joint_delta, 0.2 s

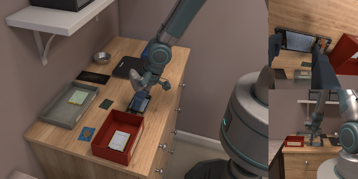R joints -20 29 124 5 9 18, 509 176 875, 27 11 -96, 4 99 13, 80. Torso joints 171. Camera 303 772 1479, 26 -73 -64, -94 -34 0

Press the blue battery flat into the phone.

R506494500507507488500
